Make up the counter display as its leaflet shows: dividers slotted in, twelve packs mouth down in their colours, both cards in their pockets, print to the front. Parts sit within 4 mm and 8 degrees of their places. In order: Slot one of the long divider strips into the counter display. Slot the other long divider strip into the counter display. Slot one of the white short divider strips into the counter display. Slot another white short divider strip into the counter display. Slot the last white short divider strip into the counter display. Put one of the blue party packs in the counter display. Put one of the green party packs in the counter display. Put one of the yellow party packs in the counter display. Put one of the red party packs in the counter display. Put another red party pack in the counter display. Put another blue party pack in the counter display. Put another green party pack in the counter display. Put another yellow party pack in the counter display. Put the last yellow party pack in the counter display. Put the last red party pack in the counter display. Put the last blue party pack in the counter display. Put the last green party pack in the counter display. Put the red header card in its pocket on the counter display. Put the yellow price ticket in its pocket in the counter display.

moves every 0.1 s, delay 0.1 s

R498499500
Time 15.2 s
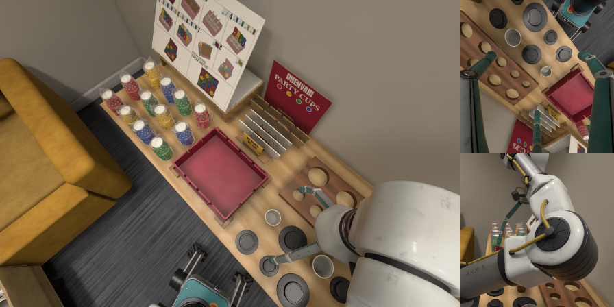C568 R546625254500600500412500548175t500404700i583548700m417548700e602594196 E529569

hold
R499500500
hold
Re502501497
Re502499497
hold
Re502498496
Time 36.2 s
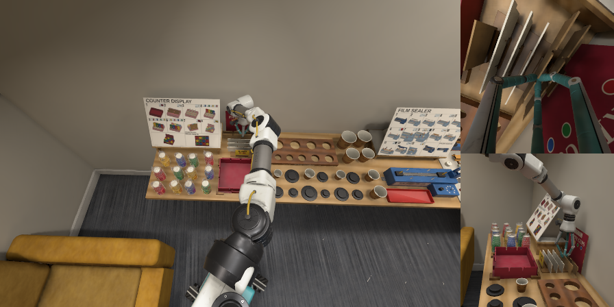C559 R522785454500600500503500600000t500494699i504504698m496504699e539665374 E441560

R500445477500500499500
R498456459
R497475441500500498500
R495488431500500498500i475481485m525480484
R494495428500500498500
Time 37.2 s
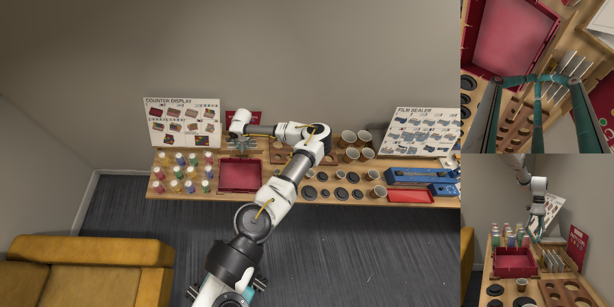C559 R519768411505600501503498600000t500494699i504503698m497504699e578657356 E441560

R495502430500500498500e518500483
R495506435
R496510444i476480485m524478484
R496510458
R498508472
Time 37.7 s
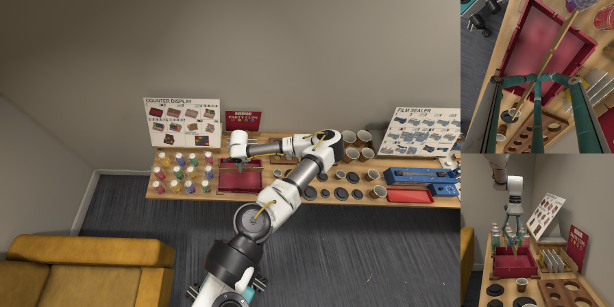C559 R517771384507600502503498600000t500494699i504503698m497503699e586657350 E441560

hold
R500501494499500500500
hold
hold
hold
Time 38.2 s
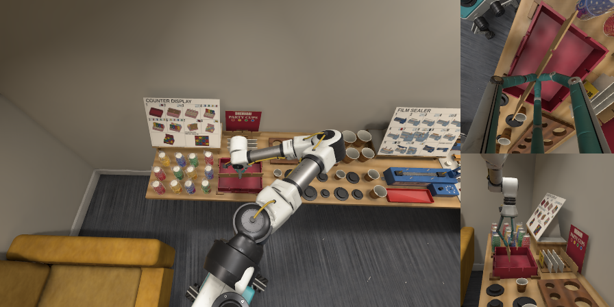C559 R517773379507600501503499600000t500494699i504503698m497503699e587656349 E441560

Rt500525489i477480486m523478485
hold
R499500501
R499501502
R499501502
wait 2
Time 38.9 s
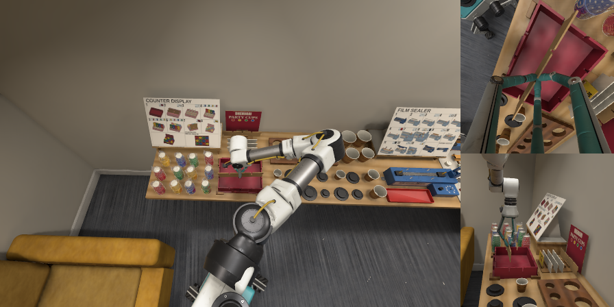C559 R517774380507600501503499600000t500493699i504503698m497503699e586656350 E441560

hold
R500500498500501499500i478480487m522477485
R500502498500503499500
R500508498
R500513499
R500518499
R499521500
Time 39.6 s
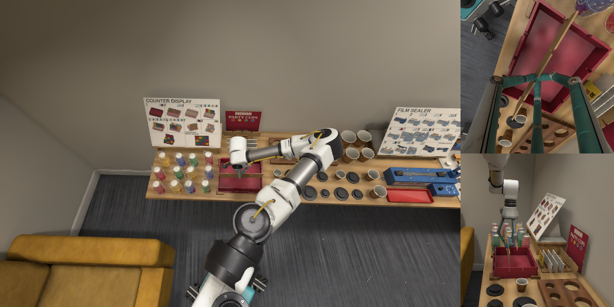C559 R517776380508600500505499600000t500493699i504503698m496503699e585656351 E441560

R497519499e486496514
R495516499e484497514
R498514499500500503500e490495510
R502515498500500505500
R504517498501500506500i479480487m521477485
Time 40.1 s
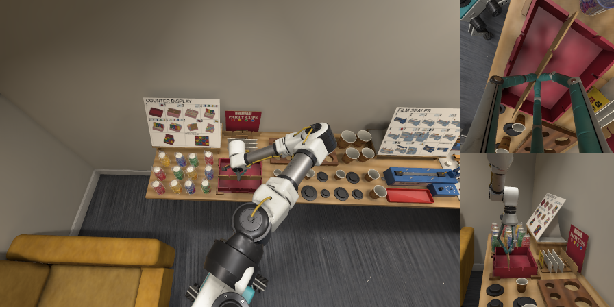C559 R516785380508600500506499600000t500493699i504502698m496502699e579655356 E441560

R503518498501500505500e496497505
R502513499e494497505
R501506499500500502500
hold
R501500498
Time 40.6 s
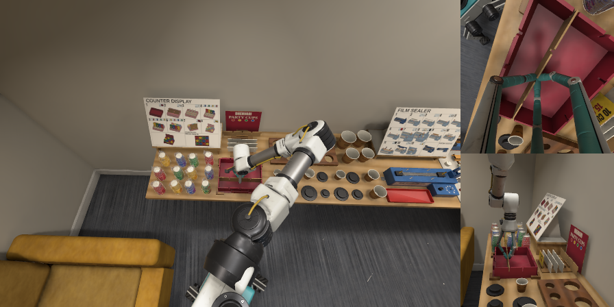C559 R517791380501600501505499600000t500493699i504502698m496502698e578654357 E441560

Ri480481488m520477486
Rt500520492i485486491m517485490
Rt500507498i495495498m505494498
Rt500499500i501500500m499500500
Rt500499500i501500500m499500500
Rt500498500i501500500m498500500
Rt500498500i502501500m498500500
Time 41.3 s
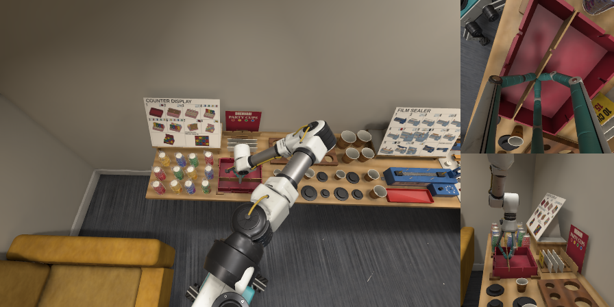C559 R517791380501600501506499600002t500491699i506504699m495504699e578654357 E441560

Rt500495500i505503500m493503500
Rt500491500i509505500m490505500
Rt500494500i507504501m491505500
Rm496503500
R499497499
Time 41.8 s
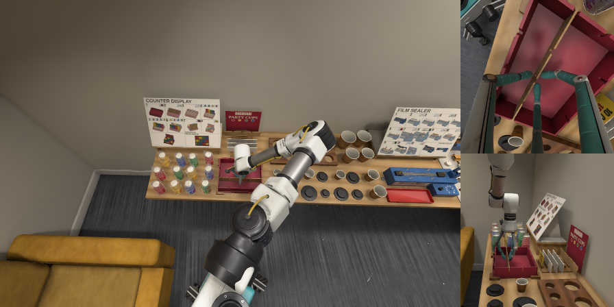C559 R517791380501600501506499600022t500482699i514508699m485509699e578654357 E441560

R499488499
R500478502m500499500
R501473517501500500500
R502476535502499500500
R503483553503499500500
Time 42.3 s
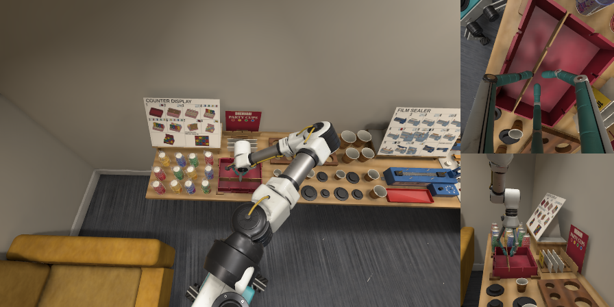C559 R517785383501600501506499600022t500482699i515509699m485508699e581652355 E441560

R503489561504499500500
R504493564505500499500
R504494564505500499500
R504494564505500500500
R504494564505499500500
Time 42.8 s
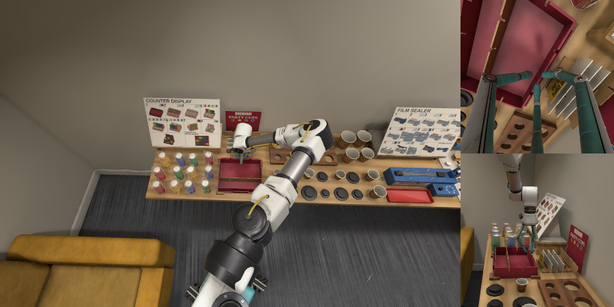C559 R519781413501600507505493600022t500482699i515509699m485508699e575654359 E441560

R504494564505499500500
R505494564505499499500
R505494564506499500500
R504494564506499500500
R504494564506500500500
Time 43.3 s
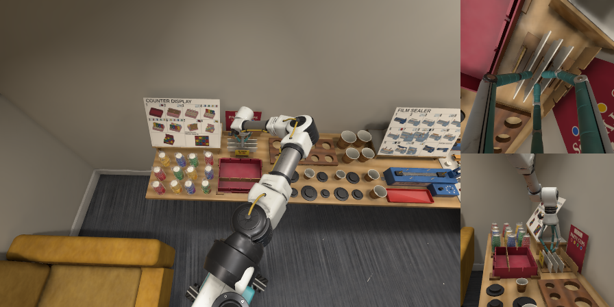C559 R520779441500599514503486599022t500482699i515509699m485508699e565657366 E441560

R504497561505500499500
R504511550504500499500
R503525536e444522518
R502531519503500500500
R501525509
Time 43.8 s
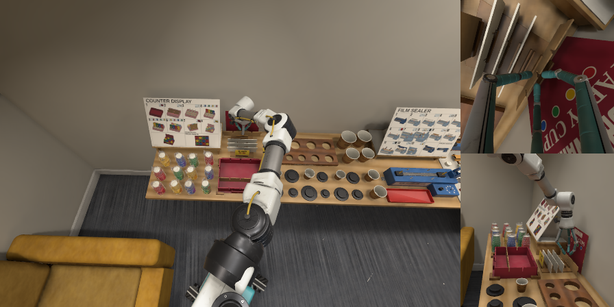C559 R522786462501598518503482598022t500482699i515509699m485508699e545664373 E441560

R501514500
R501506497
R500500496
hold
hold
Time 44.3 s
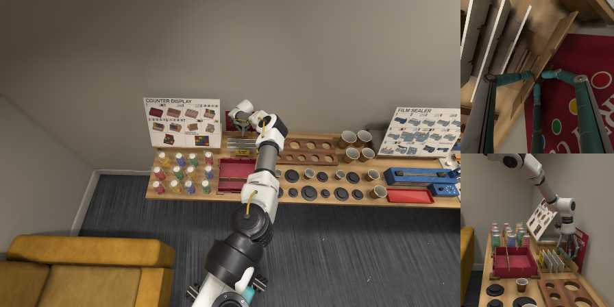C559 R522790463500598519503481598022t500482699i515509699m485508699e542666374 E441560

hold
hold
R500497496
R501496495
R501495494
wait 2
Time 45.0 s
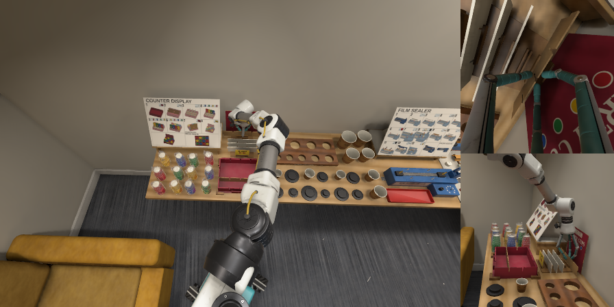C559 R522790463501598520503480598022t500482699i515509699m485508699e544665373 E441560

hold
hold
Rt500505500i496497500m503498500
hold
Rt500505500i496497500m503498500
Rt500505500i495498500m503499500
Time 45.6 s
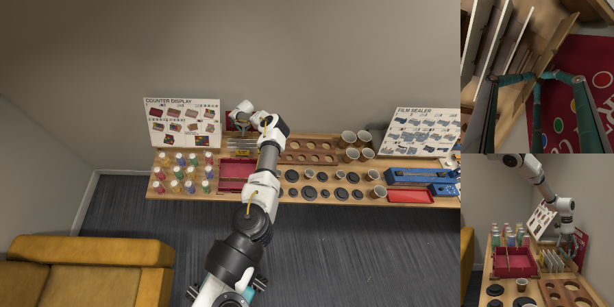C559 R522790462501598519503481598014t500487699i511506699m487507699e544665373 E441560

Rt500505500i496498500m503499500
Rt500505500i495498500m503499500
Rt500505500i496497500m503498501
Rt500499500i500499500m503498501
Rm504497500
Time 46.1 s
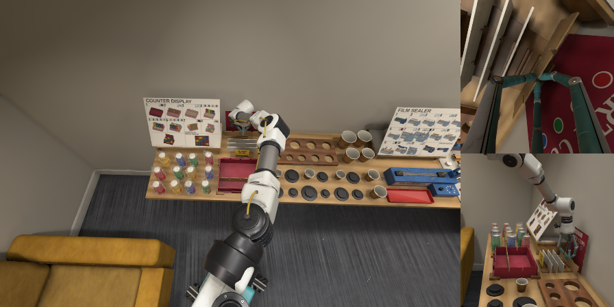C559 R522790463501598519503481598006t500492700i507505700m491505700e544665373 E441560

Rt500499499m506497499
R500493497m506497499
R500484496t500509497i489494496m509494496
R500469495t500518493i478488490m519488490
R501454493t500522491i473485486m524485486
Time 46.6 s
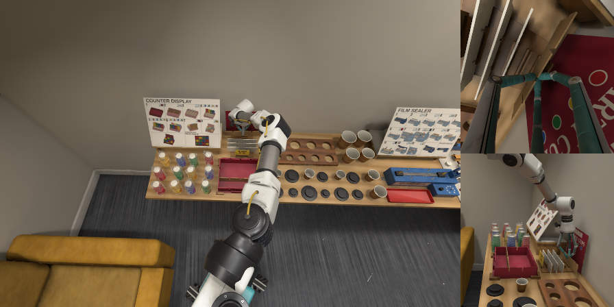C559 R522787462501598520503480598001t500491699i506503699m496503699e545665373 E441560

R500448484499500500500i474485486m525485486
R499454469498500499500t500521492i473485486
R497467453497500498500t500523490i471483484m527483484
R495482442496500498500
R495492437495500498500
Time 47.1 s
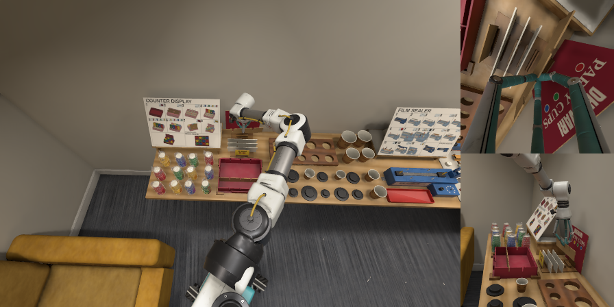C559 R521770452502598518503482598000t500493698i504503699m497503699e561657367 E441560

R495498435495500498500
R495499434495500498500e524496484
R495499434495500498500e522497484
R495498434495500498500e520499485
R495499435495500498500e517497487
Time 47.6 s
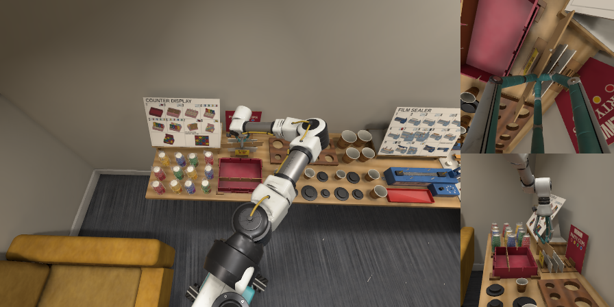C559 R519768421506599511503489599000t500493698i504503699m497503699e577653358 E441560

R495501437495500499500e514498489
R495506441496500499500e511498491
R496509450
R497511461
R499508474
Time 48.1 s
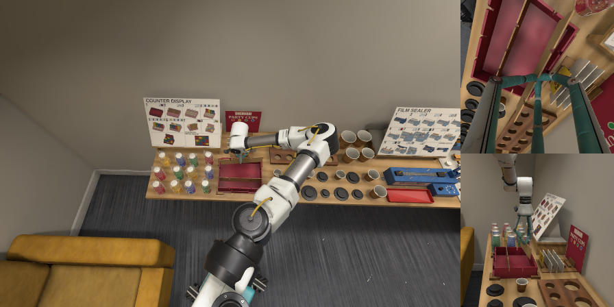C559 R518772398507599507502493600000t500493698i504503699m497503699e582653354 E441560

R499504486
hold
hold
hold
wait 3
R499500500
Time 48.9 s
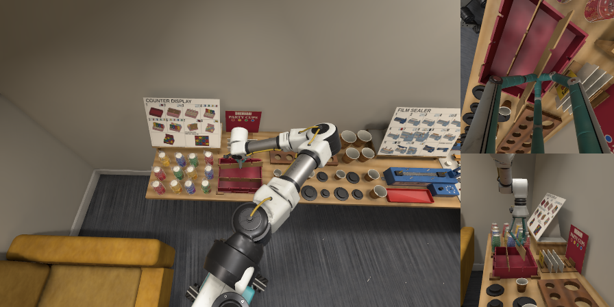C559 R518773395507600506502493600000t500494698i504503699m497503699e582653353 E441560

hold
hold
R500499499
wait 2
R500499498503503502500
R500501497506506503500
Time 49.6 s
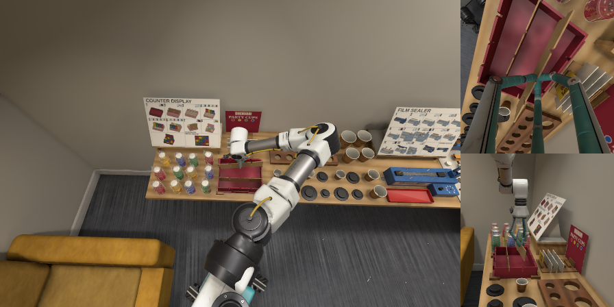C559 R517773395507600507503493600000t500494698i504503699m497503699e582653353 E441560

R501507496506506503500
R500513497
R500519498
R499521500
R497519499
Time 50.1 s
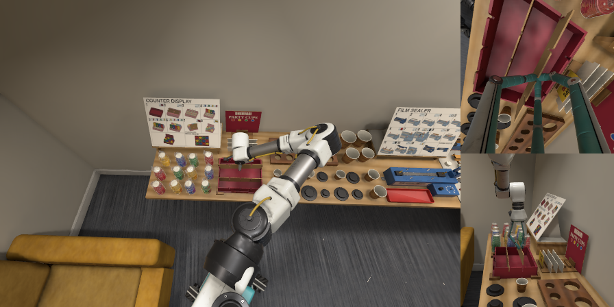C559 R517778395505599512508488599000t500494698i504503699m497503699e582653354 E441560

R495516499500500501500
R498514498501500503500
R503515499501500505500
R504517498501500506500
R503518499500500506500
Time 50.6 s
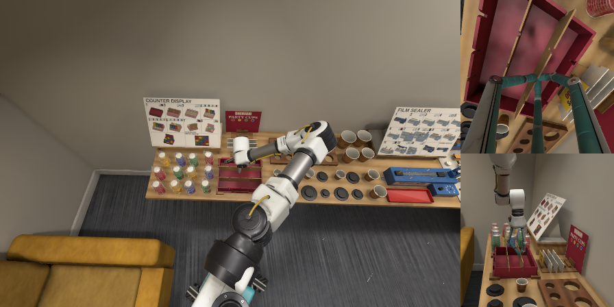C559 R517786395501599512509488599000t500494698i504503699m497503699e579654356 E441560

R502513499
hold
hold
hold
hold
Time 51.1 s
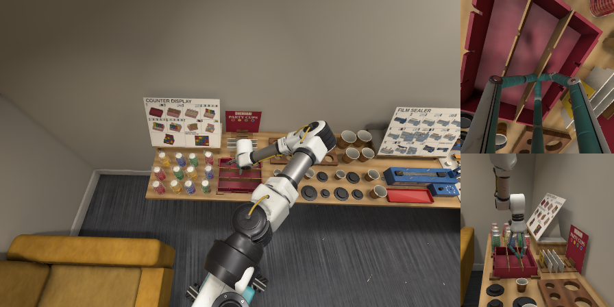C559 R517790395497599512509488599000t500494698i504503699m497503699e578654357 E441560

Rt500517494i478487489m521487489
Rt500506498i492495497m507495497
Rt500499500i501500500m499500500
Rt500499500i501501500m499501500
Rt500499500i501501500m499501500
Rt500498500i501501500m498501500
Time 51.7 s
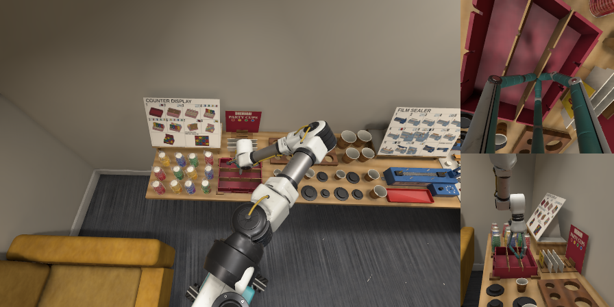C559 R517790395497599512509488599003t500491698i507505700m496505699e579654357 E441560

Rt500494500i506503500m494502500
Rt500490500i508504500m491504500
Rt500492501m492503500
Rt500498501
R500497498t500501501m498500500
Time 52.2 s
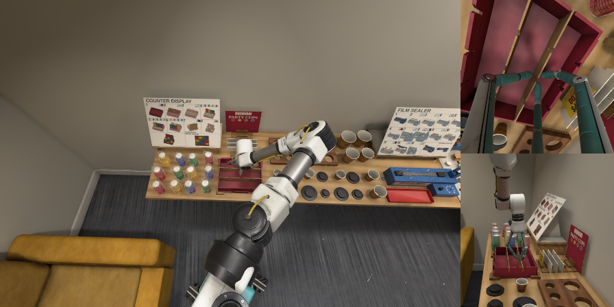C559 R517790395497599512509488599022t500481699i515509700m486509699e579654357 E441560

R500488499
R500478503
R501473521499499499500
R503476541498498499500
R504482559496498499500
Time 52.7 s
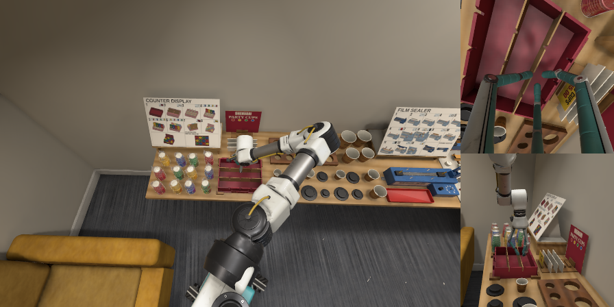C559 R518783402498599511508489599021t500483700i515509700m486509699e580652356 E441560

R505488567495498499500
R505490569495498498500
R505492569496497498500
R505491569496497498500
R505494567496497499500
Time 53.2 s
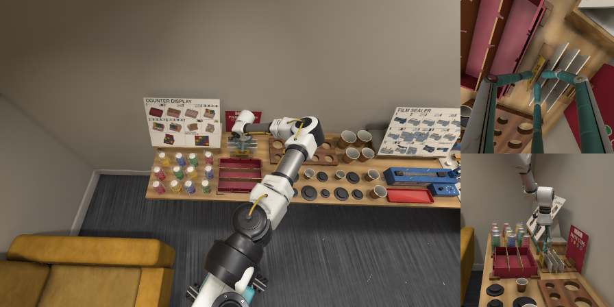C559 R520780428499600504505496600021t500483700i515509700m486509699e571655362 E441560

R504507556497498499500
R502522542498499499500e435522526
R502530523e444522520
R501527511
R501516501
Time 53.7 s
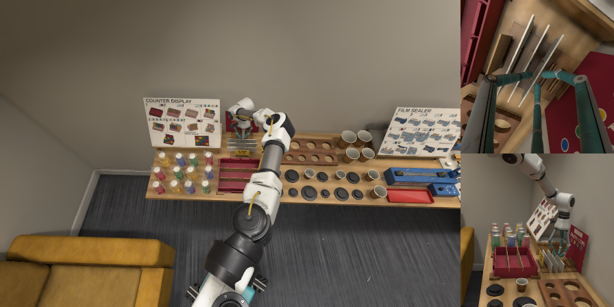C559 R521787447500600499503501600021t500483700i515509700m486509699e548662372 E441560

hold
hold
hold
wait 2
R501497497
R501496496
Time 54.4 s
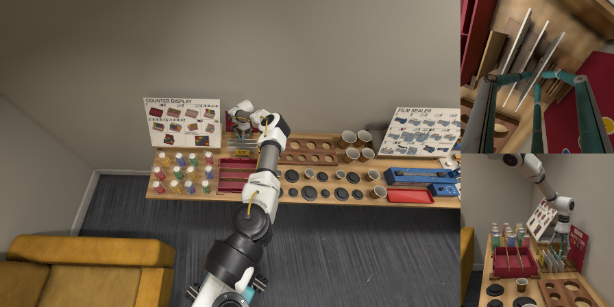C559 R521790448500600500503500600021t500483700i515509700m486509699e544664373 E441560

hold
hold
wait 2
Rt500505500i495497500m504498500
hold
Rt500506500i495497500m504498500
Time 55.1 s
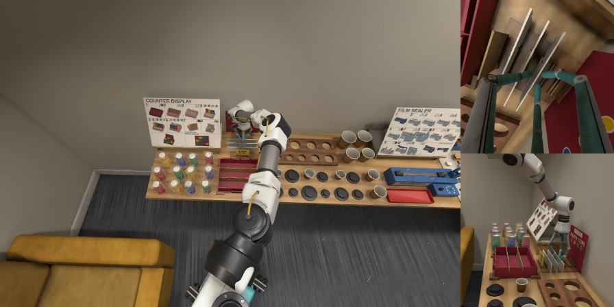C559 R522790448500600500503500600020t500484700i514509700m486508699e545664373 E441560

Rt500506500i495497500m504497500
Rt500505500i495497500
Rt500506500i495497500m504497500
Rt500501499i499499499m504497500
Rt500500499i500499499m504497500
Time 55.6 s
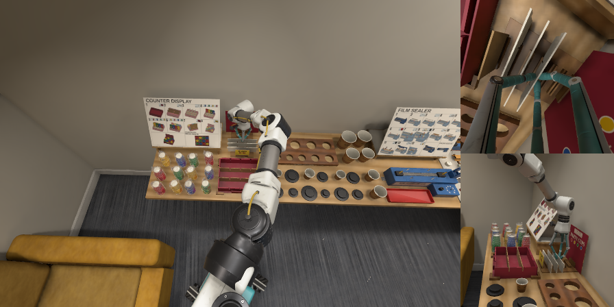C559 R522790448500600500503500600005t500492700i507505700m491505700e545664373 E441560

Rm505497499
Rt500506498i494496498m505497498
R501492496t500516494i483490492m515491492
R501483496t500524490i473484486m525484486
R500468495t500525489i471482483m529482483
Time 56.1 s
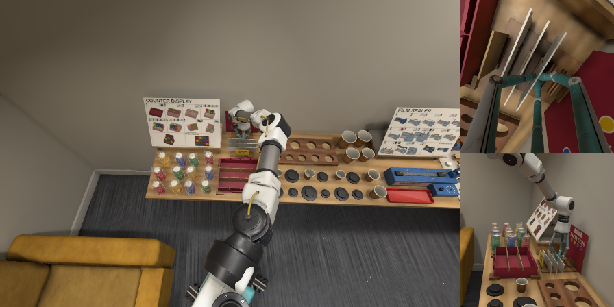C559 R522790447500600500503500600001t500492699i505504699m495504699e545664373 E441560

R500454493
R497449485500494500500i472482484
R493454471499484500500
R487468456498472500500
R482482446498462501500
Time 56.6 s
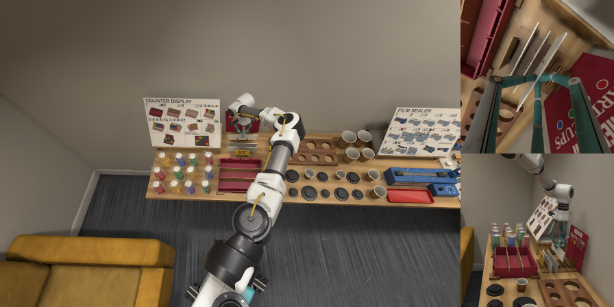C559 R521773443500600500497500600000t500494698i504504698m496504699e558658368 E441560

R479493441498455501500
R479498439497452502500
R479499439497452502500
R479499440497452502500
R479499439498452502500
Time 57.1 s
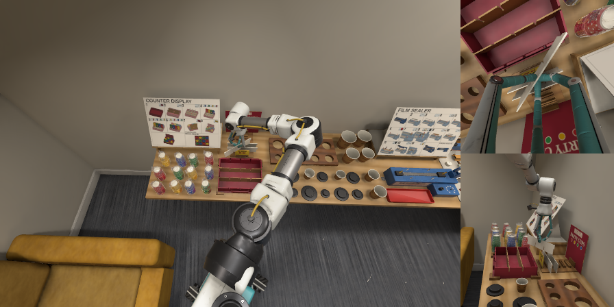C559 R512769420500600498438502578000t500494698i504504698m496504699e571655362 E441560

R479499439498452503500
R479500441498454503500
R481503445498458503500
R484506456498467503500
R490510470
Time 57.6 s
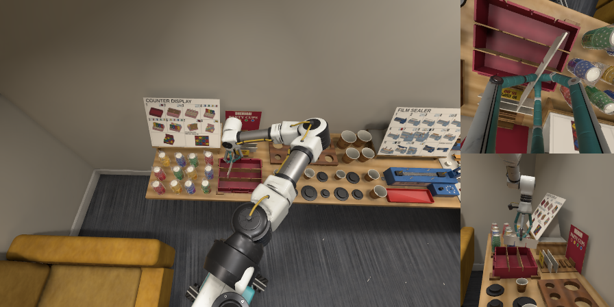C559 R503770395499600495402500520000t500494698i504504698m496504699e575653359 E441560

R495510484499492501500
hold
hold
hold
hold
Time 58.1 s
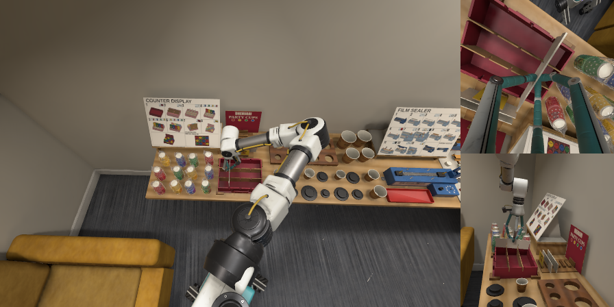C559 R501773387499600493400499502000t500494698i504504698m496504699e575653360 E441560

hold
R500499499
R500500500
R500500501
hold
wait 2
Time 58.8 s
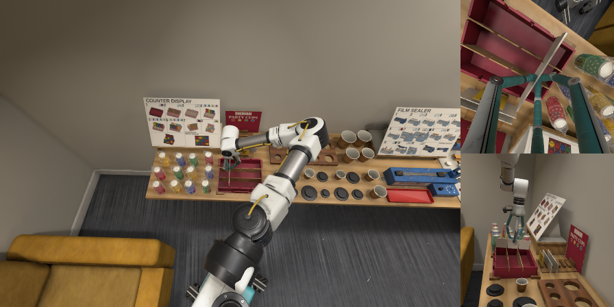C559 R501774388498600493400499503000t500494698i504504698m496504699e574653360 E441560

R500506498
R501514498
R501521498
R501522499
R501520501
R501516503501500501500
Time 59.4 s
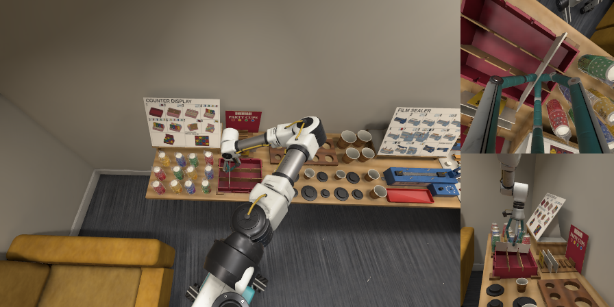C559 R501780388499600493400499503000t500494698i504504698m496504699e572654362 E441560

R501514501504500501500
R500514496506500500500
R500517493506500500500
R500518495505500500500
R500514496
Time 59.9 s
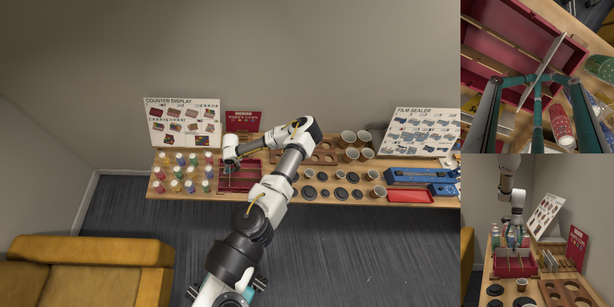C559 R501787388498600498400498503000t500494698i504504698m497504699e569656364 E441560

R500507497502500500500
R500501498
hold
hold
Rt500512495i485491493m514491493
Rt500499500i500500501m500500501
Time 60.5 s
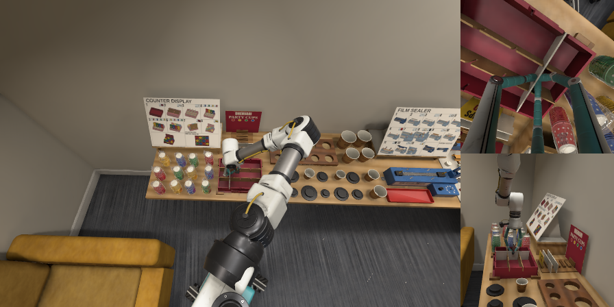C559 R501791388498600501400498503000t500493698i504504699m496504699e568657365 E441560

Ri501500500m499500500
Rt500499500i501501500m499501500
Rt500499500i501501499m499501499
Rt500498500i502501500m498501500
Rt500491500i508503500m492503500
hold
Rt500495500i507502500m493502500
Rt500499501
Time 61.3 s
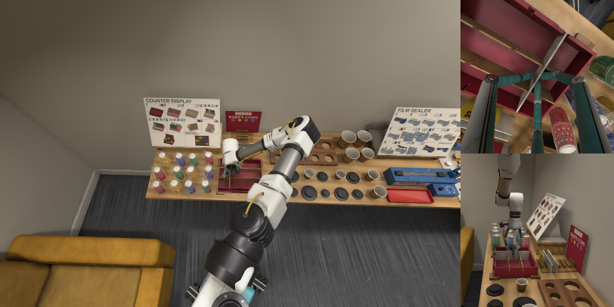C559 R501791388498600501400498503017t500484699i512508699m488508699e567657364 E441560

R500493498i502500501
R500483499i502501501m498501501
R504475508500506500500
R510473523500517500500
R516478538499531500500
